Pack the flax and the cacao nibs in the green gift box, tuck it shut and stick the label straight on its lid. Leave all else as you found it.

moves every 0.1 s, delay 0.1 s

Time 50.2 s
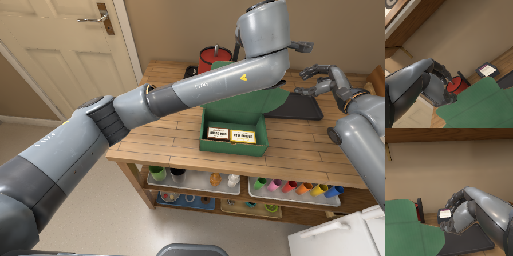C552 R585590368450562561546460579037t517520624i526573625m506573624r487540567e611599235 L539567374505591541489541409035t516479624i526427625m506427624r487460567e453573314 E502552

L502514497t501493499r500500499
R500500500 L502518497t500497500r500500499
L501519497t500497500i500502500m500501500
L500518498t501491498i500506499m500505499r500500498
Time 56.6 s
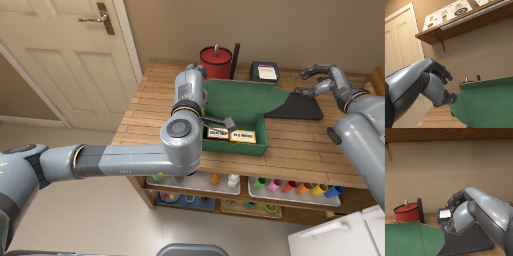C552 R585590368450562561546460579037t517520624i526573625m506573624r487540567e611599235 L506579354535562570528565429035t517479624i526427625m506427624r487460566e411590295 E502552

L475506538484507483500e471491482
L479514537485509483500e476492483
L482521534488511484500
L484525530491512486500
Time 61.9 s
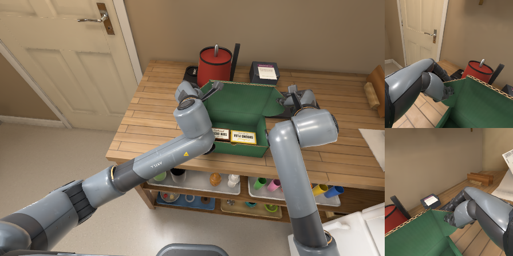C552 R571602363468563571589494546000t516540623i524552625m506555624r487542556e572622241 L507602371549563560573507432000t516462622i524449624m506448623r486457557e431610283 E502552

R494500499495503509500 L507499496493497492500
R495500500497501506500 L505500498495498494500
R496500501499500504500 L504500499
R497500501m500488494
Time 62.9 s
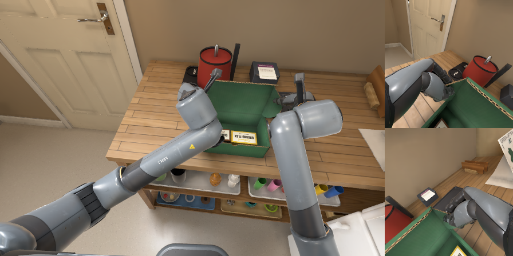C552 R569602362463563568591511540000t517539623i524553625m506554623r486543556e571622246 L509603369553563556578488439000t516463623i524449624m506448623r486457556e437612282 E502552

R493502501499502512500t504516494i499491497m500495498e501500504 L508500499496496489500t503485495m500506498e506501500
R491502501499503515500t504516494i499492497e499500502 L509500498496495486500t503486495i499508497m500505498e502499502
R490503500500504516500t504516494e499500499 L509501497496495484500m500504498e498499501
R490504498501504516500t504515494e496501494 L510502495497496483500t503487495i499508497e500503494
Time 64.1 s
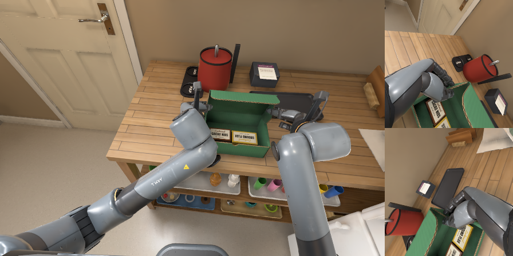C552 R564607352448539576582548532009t516532625i524554626m506561627r486543556e570622230 L511607360568539562573453450008t513466623i524446625m506436628r486457556e435618269 E502552

R494523490501495505500 L506525485499506494500e492507471
R495524491502495505500t505520494i499492497m500490496 L505526488499506494500e497507468
R496524492502494504500 L503526490499507495500e494504473
R496522494501495503500 L502524492499507496500t507480495i499508497m500514495
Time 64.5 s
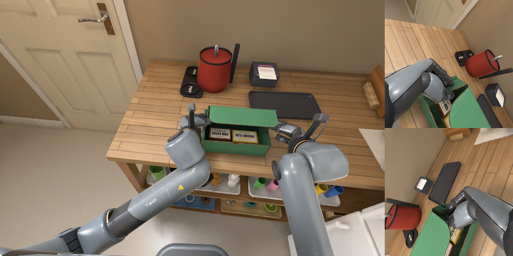C552 R563615346443533575578551537008t516532625i524555626m506558625r486543556e568620217 L511615353572533561568450446012t511470624i524446625m506437627r486457556e432621258 E502552

R497520497500495503500 L502521494e495502482
R497514499500496501500 L502515496e499501488
R498508500499498499500t505521493m500494497 L502510498498504500500e498500496
R497504502498499497500 L501507499497503503500e498500502
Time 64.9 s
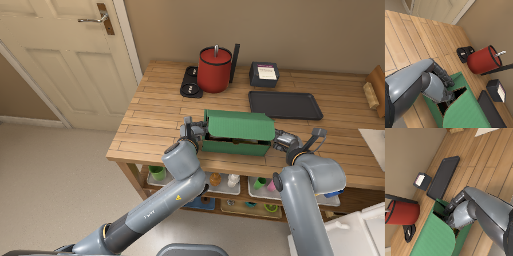C552 R562622344439531573575551541007t518531625i524554626m506556625r486543556e568618212 L511621351575531559565450443014t512472625i524446625m506438627r486457556e431622251 E502552

R497500503497500495500 L501503500497501504500
R499495504497501495500 L502499501497501504500t507478494m500510496
R499492505498501496500 L502495503497501503500
R498493504 L502494503
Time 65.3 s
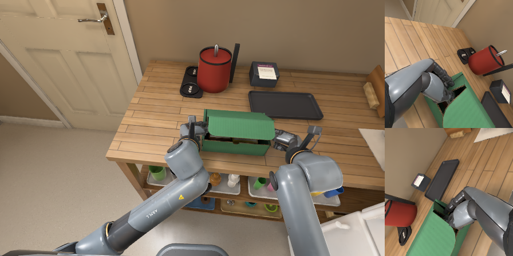C552 R562621344443537573580547538006t519533625i524555626m506557625r486543556e567619213 L511620351572537559570455444011t513471625i524446625m506440627r486457556e432622252 E502552

R498495503t501514496i499494498m500495498 L502496502t503485496i499506498m500506498
Rt500505499i500498499m500499500 L502498501t500495499i500502499m500502499
Rt499499500i500500499m500501500 Lt499501500i500500499m500499500
Rt499499500i500501500m500502500 Lt499502500i500499500m500498500
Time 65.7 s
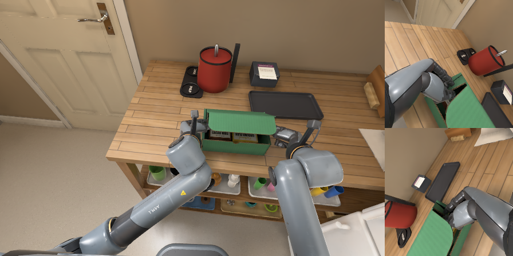C552 R562619345445539573581546537007t520533625i524556626m506556625r486543556e567619215 L511619351571539559570455445011t515470624i524445626m506440626r486457556e434622254 E502552

Rt500498500i500501500m500503500 Lt499502500i500499500m500498500
Rt500498500i500501500m500503500 Lt500502500i500499500m500497500
Rt500495499i501506499m500505500r500499502 Lt500505499i501494499m500494499r500501502
Rt499492499i501515499m500510500r500499505 Lt501508499i502484499m500491499r500501505
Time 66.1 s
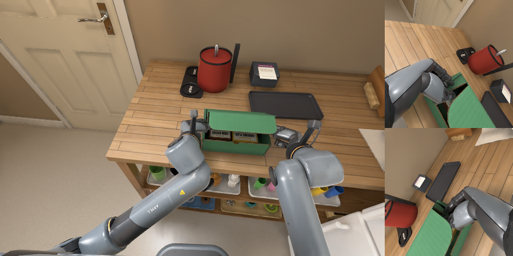C552 R562619345444538573580546538012t519531625i524559626m506559625r486543556e567619215 L511618351572539558569454445017t514473625i524442626m506438626r486457556e433622254 E502552

Rt498492499i502517498m500510500r500499505 Lt502505499i502483498m500493499r500502506
Rt498496499i501510498r500499505 Lt502500499r500502506
Rt499499500r500499505 Lt501497500i500499500m500500499r500501505
Ri500498500r500499504 Lt501498500i500504501
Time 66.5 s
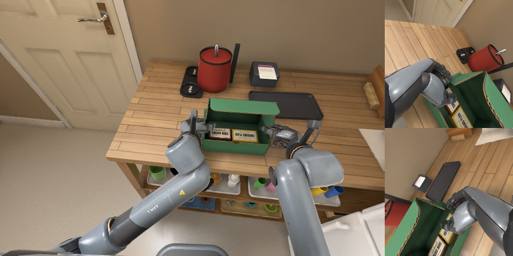C552 R562619345444538573580546538033t517523624i526575624m506570625r487542562e567619215 L512619351572539557569454444035t516479623i526426624m506429625r487460563e433622254 E502552

Ri500496501r500499503 Lr500500502
Ri500495501
Ri500495501 Li500501500
hold
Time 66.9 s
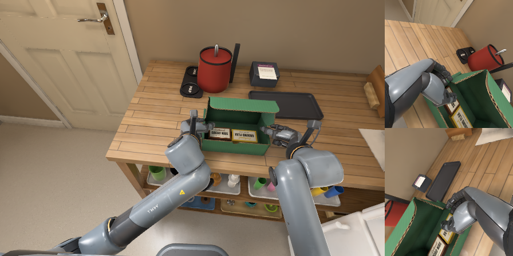C552 R562619345444538573580546538032t517523624i526572625m506571625r487540566e567619215 L512619351572539558569454444031t517477623i526429625m506430624r487460566e433622254 E502552

Ri500497500
hold
Ri500498499
Ri500498499 L500500499i500501500
R501499498501499499500 L498500497
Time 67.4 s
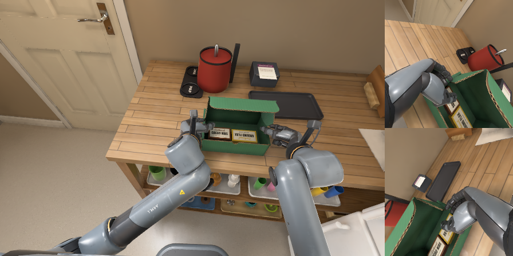C552 R562619345444538573580546538031t517523624i526570625m506571625r487540566e567619215 L511619351572539558569454444031t517477623i526429625m506430624r487460566e433622254 E502552

R504499495501498497500 L495500495
R507499491503497494500 L491499490500500501500
R510498488505495492500i500501500 L487497487501500502500
R513497489507493488500 L483493488501502505500e482497494
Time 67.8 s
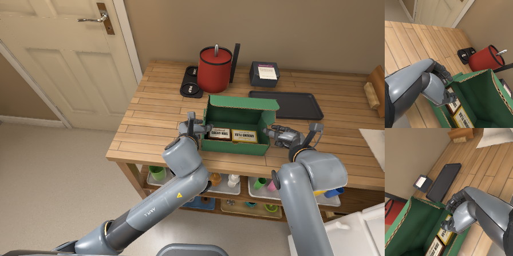C552 R564619343443539573581541541030t517523624i525568624m506571625r487540566e569618212 L509618349572539558569454444030t517477623i526430625m506430624r487460566e432622251 E502552

R514497491509491485500 L481487492501505508500e479495502
R513498495511489482500 L481480502502507513500e481493514
R513498497511488481500m500499500 L482474510503510517500t500502500i500498500m500498500e484490526
R513499499511488481500 L486469517503512519500e486487536
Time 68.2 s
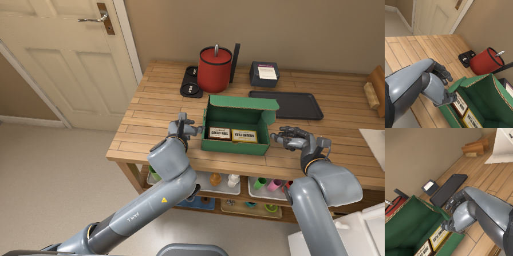C552 R570618339443542570581517556030t517523624i526570624m506571625r487540566e577612203 L501613346570546554571464439030t517477623i526430625m506430624r487460566e424620252 E502552

R512499499512488481500i500501500m500501500 L490467520503512519500t500503500i500497500m500497500e490485542
R509502500512488481500m500501500 L496467522503513519500t500504500i500496500m500496500e494482546
R506503501512489481500t500499500i500502500m500501500 L501467523504513520500t500502500m500497500e497479547
R503505503512489481500 L508467522505512520500t500503500i500497500m500497500e503476546
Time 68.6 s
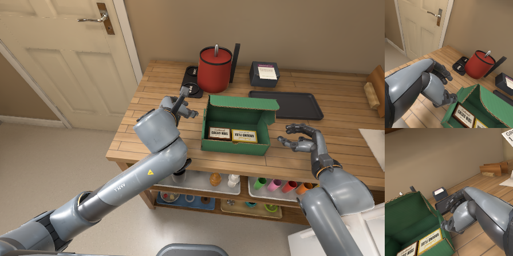C552 R575618338443547567570484570031t517523624i526570624m506571625r487540566e587605200 L497601353564564544565487425037t517480623i526427625m506427624r487460566e419614269 E502552

R501507504511488481500t500498500m500501500 L515468519505512519500e508475545
R501508504511488481500 L523472515504512519500e514474543
R501508504512488481500i500501500m500502500 L529475511504512520500e518473541
R500508503512488481500m500501500 L533479506504512520500e521473536
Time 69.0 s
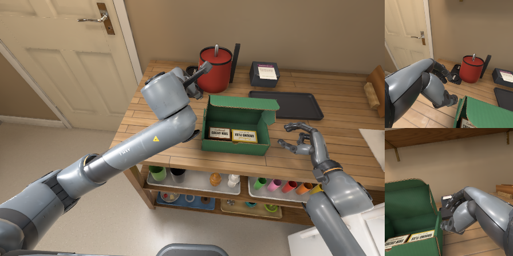C552 R575621339446552566548454575034t517522624i526572624m506572625r487540566e592604202 L503588361550578538550510414042t517483623i526424625m506424624r487460566e422603289 E502552

R499508503511488481500 L535484502504513519500e522474531
R497508503511489481500 L535490500503513519500e522475527
R495508503511489481500 L536495499502513519500e524476523
R494506503510489483500 L537497498501513519500e527476520
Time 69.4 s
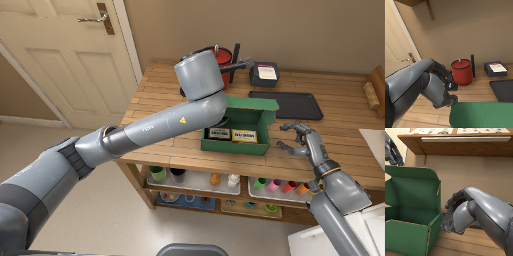C552 R575624341449555566518431571035t517521624i526573624m506573625r487540566e594605206 L517582362532588535527527408043t517483623i526424625m506424624r487460566e431591303 E502552

R495505502509491486500 L537499497500512519500e529475518
R497504501506494490500 L534500496500511517500
R498502501503496494500 L530499496500509514500
R498500500501498497500 L521499497500507510500
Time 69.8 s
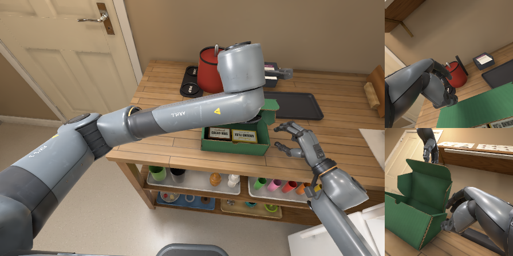C552 R573627342453557567493421561035t517521624i526573624m506573625r487540566e596605210 L532582361511594531502531405043t517483623i526424625m506424624r487460566e444581311 E502552

L513499498500504506500
L505499499500502503500
hold
R500500500
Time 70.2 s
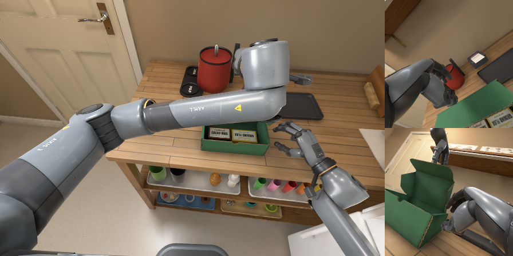C552 R572627342453558567490421560035t517521624i526573624m506573625r487540566e597605211 L538581360502595531491531405043t517483623i526424625m506424624r487460566e450577313 E502552

L500500500
hold
R498501499 L500502498
R497503499 L500504496
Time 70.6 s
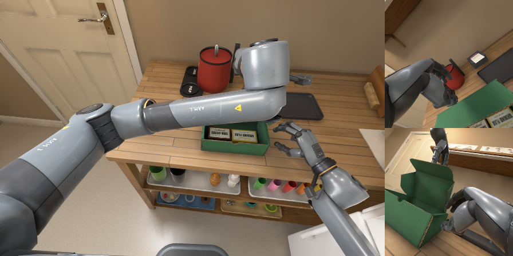C552 R573627342453558567490421561035t517521624i526573624m506573625r487540566e597605211 L538581360502595531491531405043t517483623i526424625m506424624r487460566e450577313 E502552

R495507498 L500507493499501500500
R493509498500501500500 L501510491
R494511498 L501513492497501500500
R497511499 L500515494496501500500
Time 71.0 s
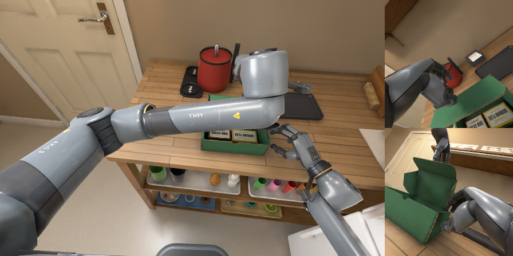C552 R570630341454558567490421561035t517521624i526573624m506573625r487540566e595606210 L539585357503595530490530405043t517483623i526424625m506424624r487460566e450579312 E502552

R499509500 L499519496494500500500
R500505500 L500523498491500501500e500505497
R500503500 L500524500490500501500
L500523501490500501500
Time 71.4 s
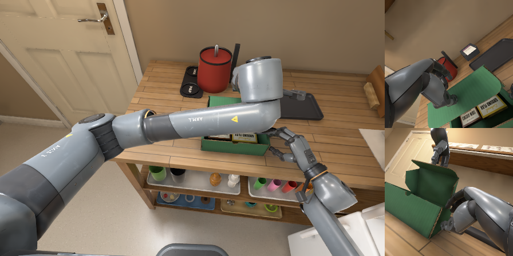C552 R570633341454557568490421560035t517521624i526573624m506573625r487540566e593608211 L539594355502598519489519402042t517482623i526424625m506424624r487460566e449582311 E502552

L500520501489500501500
L500517500489500501500e501497502
L499516497493500501500e495494504
Ri500498501 L498515495e493498502
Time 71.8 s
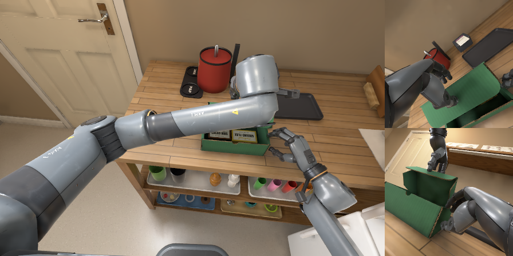C552 R570634341454557568490421560036t517521624i526574624m506573625r487540566e593608211 L539601354501600504489504401045t516486623i526424625m506424624r487460566e450583310 E502552

L498517491505500500500
Ri500497500 L498518490511500499500t501496500
L499517490512500499500t501496501
Ri500496499 L499517492510500499500i500499500m500499500
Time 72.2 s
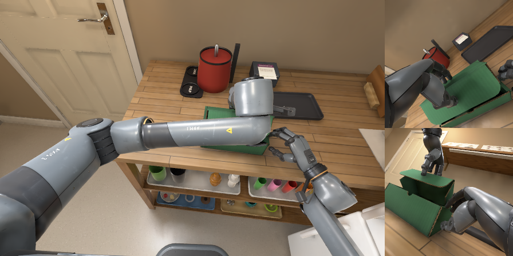C552 R570633341454557567490421561036t517521624i526574625m506573625r487540566e593608211 L538608350501599512489512401045t516486623i526424625m506424624r487460566e447584310 E502552

L499517496506500499500
Ri500496499 L500516499t502497500i500498500m500498500
L500513500501500500500
L500512500502500500500
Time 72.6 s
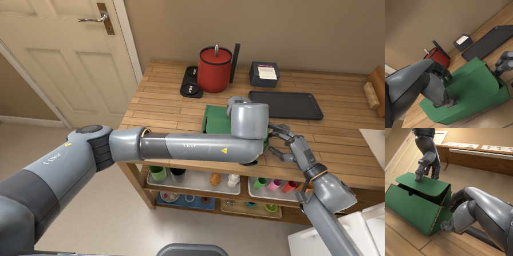C552 R570633341454557567490421561035t517521624i526573625m506573625r487540566e593608211 L538614348502598519489519402048t516486624i526422625m506421624r487460566e444588308 E502552

L500512499504500500500t502495499
L500513497505500499500i500499500
L499512495507500499500t502494499e495503498
L499511492509500499500t502496499i500498500m500498501e495502498
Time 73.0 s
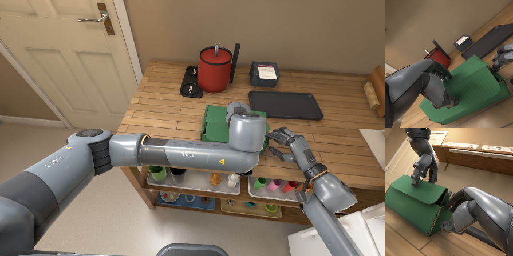C552 R570633341454557567490421561035t517521624i526572625m506573625r487540566e593608211 L538618347503597525489525404050t517487624i526421625m506420624r487460566e443590306 E502552

Ri500498500 L499509488511500499500i500498500
L498507483512500499500t502499500i500497500m500499500
R500499500 L498508482512500499500
R500498500 L498511484511500499500t500502500
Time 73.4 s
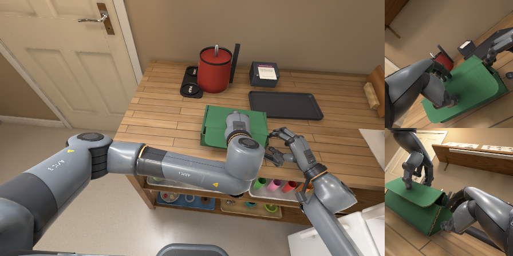C552 R570634341454557567490421561035t517521624i526572625m506573625r487540566e593608211 L537621342504591541490541409051t518485623i527418625m506416625r487460566e442591305 E502552

R500494500 L499515488508500499500t499502500m500502499
R501490500 L499517493506500499500t499503500
R504487500i500501500 L499517496504500499500t499502500i500501500m500504499e500503498
R506487500i500502500 L500515497503500500500m500504500
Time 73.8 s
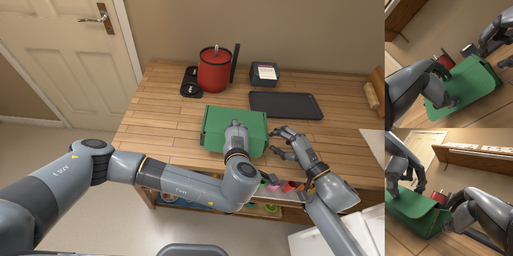C552 R570631341454558567490421561034t517521624i526571625m506573625r487540566e594607210 L537627338505586551491551415054t518487623i527417625m506416624r487460566e441594302 E502552

R508487499 L500512498i500502500m500504500
R509488499 L500513499m500505500
R508492500 L500513500t499501500i500503500m500507500
R506496501 L500513501t500496500i500503500m500504500
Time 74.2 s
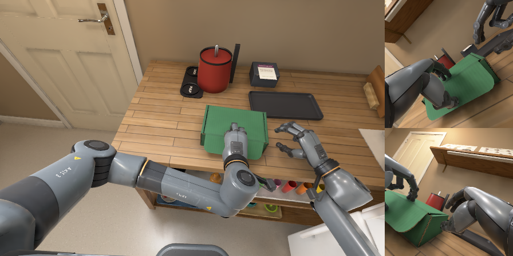C552 R574625341454558567490421561035t517521624i526573625m506573625r487540566e598604210 L537630338506584555492555417057t517488623i527415625m506412624r487460566e442595303 E502552

R503499502 Lt500493500i500505500r500499498
Lr500500497
Lr500500497
Lr500500497
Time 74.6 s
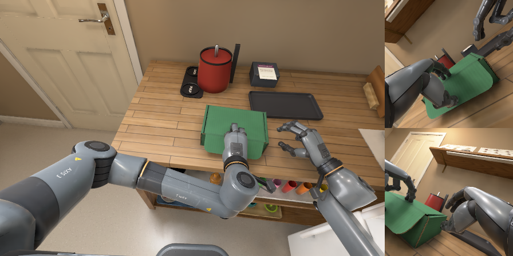C552 R575624341454558568490421561035t517521624i526573625m506573625r487540566e599603210 L537630337506583555492555417056t517484623i527413624m506410624r487460564e443596302 E502552

hold
R501501502500500500500
L500509503
L500507502497501501500
L500501500
L500494498498501500500r500499499
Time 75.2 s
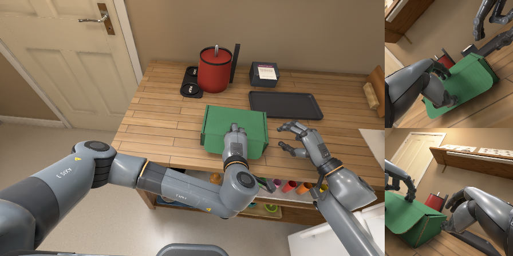C552 R575624341454557568490421560035t517521624i526573625m506573625r487540566e599603210 L537630337506583555492555417055t517484623i527413624m506410624r487459562e442596302 E502552

L502484497499502500500
L504474498499504500500t500506500m500504500r500501505e498489508
L507469501498505500500t500506500i500499500m500504500e500486510
L509467505496504501500i500501500e503487509
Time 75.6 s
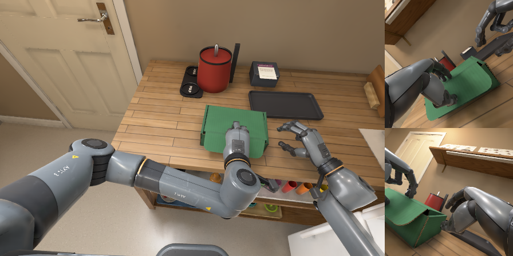C552 R575624340454557568490421560035t517521624i526573625m506573625r487540566e598603209 L537623336507584554489554417048t517482623i527419625m506417624r487459562e441593303 E502552

L511466508495503501500t500500501i500503500m500503500e508488509
L513465509495501501500t500496500i500502500m500501500e512488509
L512465512495500501500t500491500i500504500m500502500r500499498e514488508
L511466515495500501500t499500500i500501500m500500501r500499500e513487507
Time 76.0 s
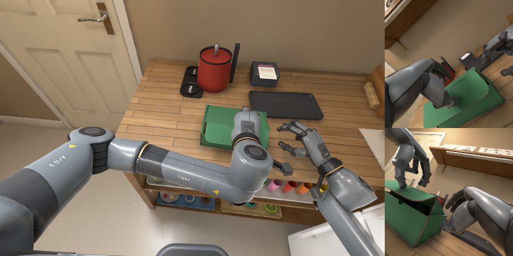C552 R575624340454557568490421561035t517521624i526573625m506573625r487540566e598603209 L542609338508588548484548414048t517485624i527421625m506421624r487460566e444588307 E502552

L509470518495500500500t500497500i500503500m500503500e511487507
L507473519495500500500t500502500i500501500m500502500r500500501e510487507
L505478516496500500500e508488506
L503486511498500500500e505492503
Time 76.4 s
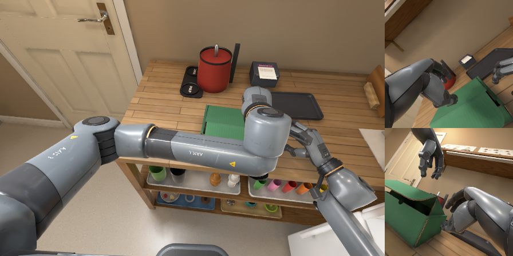C552 R575624340454557568490421560035t517521624i526573625m506573625r487540566e598603209 L546596346507591540484541410042t517481624i526423625m506423625r487459566e449582310 E502552

L502492506499500500500
hold
hold
hold
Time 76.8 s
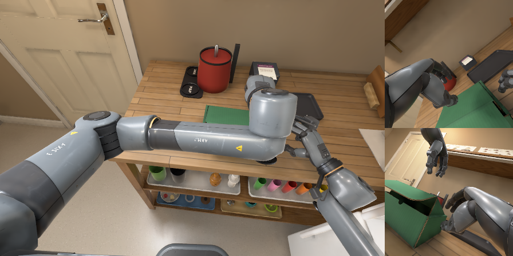C552 R575625340454557568490421560035t517521624i526573625m506573625r487540566e598603209 L547592349507592538484539409043t517483624i526423625m506423625r487459566e451580311 E502552

R498502502 L499504497501500500500
R496505505 L498510492502500500500
R492509508499500499500 L497518486503500500500
R490512511498501498500 L497524482505500499500
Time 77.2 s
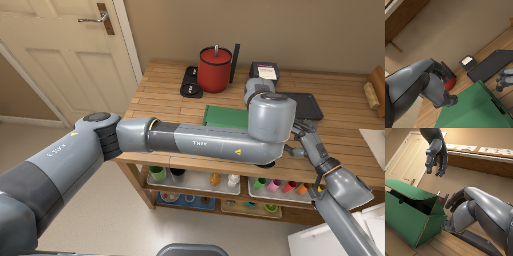C552 R574626341454557567490421560035t517521624i526573625m506573625r487540566e598604210 L547594347507592539484540410043t517483624i526423625m506423625r487459566e450582311 E502552

R491513510 L496528479506500499500
R493513507499500499500 L496530479506500499500e493512494
R496512503 L497527484506500499500e495508496
R499511501 L498522490505500499500
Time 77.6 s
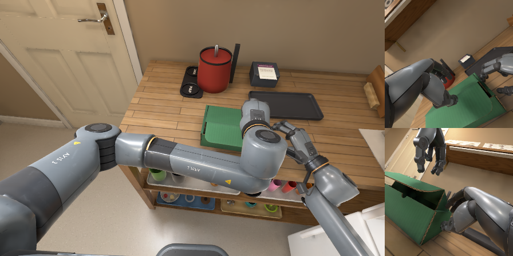C552 R570631345455560567489422562035t517521624i526573625m506573625r487540566e596607214 L545605339509588547484548413043t517483624i526423625m506423625r487459566e448587308 E502552

R501508500 L499517496505500499500
R500506500 L500514502505501499500
R500505501499500500500 L501511506506501499500
R500504501i500496500 L501509507506500499500
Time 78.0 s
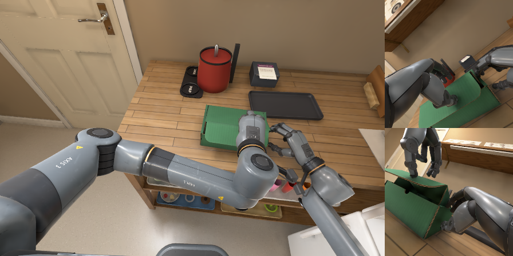C552 R570634346455559567489422562037t517521624i526576625m506573625r487540566e595608215 L545613337510584554485555418043t517483623i526423625m506423625r487459566e446589307 E502552

L501507508505500500500
Ri499494500 L501505508504500499500
L501502509503500499500
Ri499493499 L501499510t500498500
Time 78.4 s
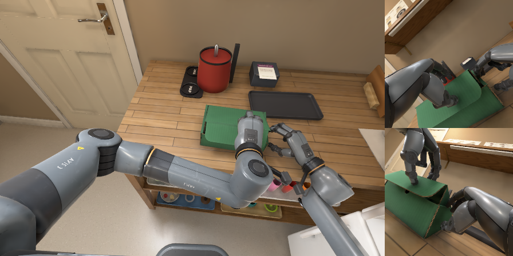C552 R570634346455559567489422562037t517521624i526577625m506573625r487540566e595608215 L545616340511579560486561422045t517485624i526423625m506423625r487459566e446590306 E502552

Ri499492499 L502494510499500500500
Ri499491499 L502491509497500501500t500497500
Ri499491499 L502489509495499501500e502492505
Ri499490498 L502488510494499501500t501496500
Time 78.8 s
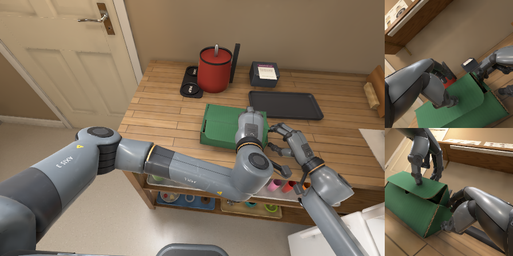C552 R570634346455559567489422562037t517521624i526576625m506573625r487540566e595608215 L546613344511580559485560422045t516485624i526423625m506423625r487459566e447588307 E502552

L502489510493500501500
Ri499490498 L501491508494500501500t501495500
Ri499490498 L501494506496500501500
Ri499489498 L501497504497500500500t500495500
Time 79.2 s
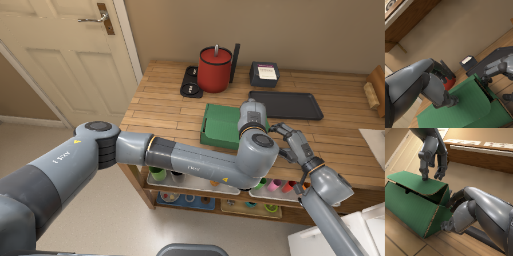C552 R570634346455559567489422562036t517521624i526575625m506573625r487540566e595608215 L547609347509585551485552416045t517485624i526423625m506423625r487459566e447586309 E502552

L501499503
Ri499489498 L500500502500500500500t501495499
hold
Ri499488498
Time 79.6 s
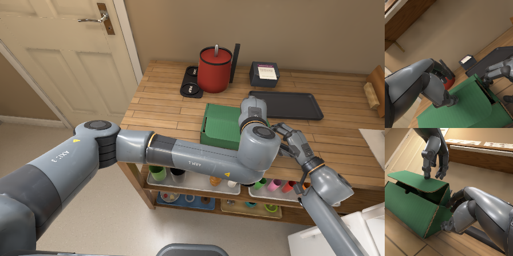C552 R570634346455559567489422562036t517521624i526575625m506573625r487540566e595608215 L547608347509587549484549415044t517483624i526423625m506423625r487459566e448585309 E502552

L500501501
Ri499488498 L499499498502501500500
Ri499488498 L497497493505502499500
L494495484509504498500
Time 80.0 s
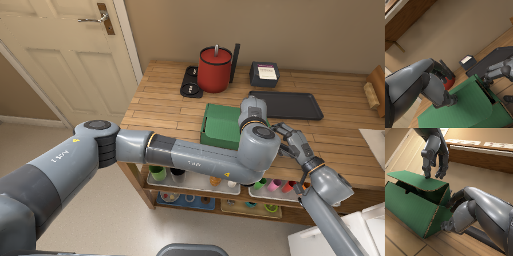C552 R570634346455559567489422562036t517521624i526574625m506573625r487540566e595608215 L547607347509586549484550415042t517481623i526423625m506423625r487459566e447585309 E502552

Ri499488498 L492495476513506497500t499501500i500501500e484499500
L489499470517507496500t499503501e482500499
Ri499487498 L488504468520508495500m500501500e482502498
L487511469521508494500e484504497
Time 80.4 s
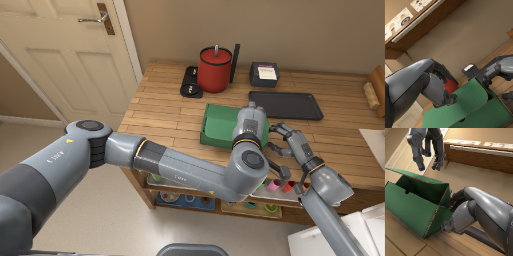C552 R570634346455559567489422562035t517521624i526574625m506573625r487540566e595608215 L543605338518575564481566427041t517481623i526424625m506423625r487459566e441585309 E502552

L487517472521509493500e488504496
L488522477521509492500e491505496
L489526483520509492500t500499500i500501500m500501500e496506495
Ri499487497 L492529490519508492500e501507495
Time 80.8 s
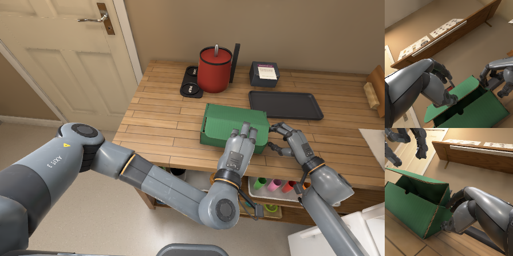C552 R570633346455559567489422562035t517521624i526573625m506573625r487540566e595608215 L538610326533549580482587454042t517482624i526424625m506424625r487459566e436587307 E502552

L494528495517508492500e505509495
L496522498512506494500e506508496
L498514499507504496500
Ri499488497 L499507500503502498500
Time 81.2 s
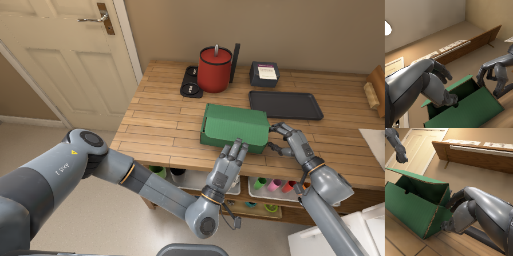C552 R570633346455559567489422562035t517521624i526573625m506573625r487540566e595608215 L536620323546524585488597479040t517482624i526425625m506425624r487459566e437590305 E502552

hold
hold
hold
L501499504t500499500i500501500m500501500
L501497507t500496500i500503500m500503500
